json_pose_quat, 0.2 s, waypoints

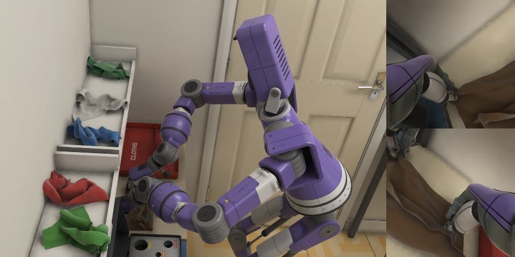R 552 -41 15, 2 0 -100, 100 4 2, 6, tips 14 36 125, 21 57 125, 4 57 125, -13 58 121. L 607 135 41, 3 0 -100, -100 8 -3, 0, tips 15 -38 125, 21 -52 126, 5 -50 126, -12 -47 122. Base. Camera 472 1266 1305, -7 -80 -59, -100 1 9
{"right": {"position": [0.552, -0.041, 0.015], "rotation": [0.007, 0.693, 0.721, 0.005], "gripper": 0.006, "thumb": [0.014, 0.036, 0.125], "index": [0.021, 0.057, 0.125], "middle": [0.004, 0.057, 0.125], "ring": [-0.013, 0.058, 0.121]}, "left": {"position": [0.607, 0.135, 0.041], "rotation": [0.013, -0.677, 0.736, -0.010], "gripper": 0.000, "thumb": [0.015, -0.038, 0.125], "index": [0.021, -0.052, 0.126], "middle": [0.005, -0.050, 0.126], "ring": [-0.012, -0.047, 0.122]}, "base": [0.000, 0.000, 0.000]}

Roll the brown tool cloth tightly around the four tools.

{"right": {"position": [0.551, -0.042, 0.010], "thumb": [0.015, 0.036, 0.125], "index": [0.021, 0.058, 0.125]}, "left": {"position": [0.607, 0.135, 0.040], "thumb": [0.017, -0.059, 0.117], "index": [0.020, -0.039, 0.121], "middle": [0.005, -0.044, 0.123]}}
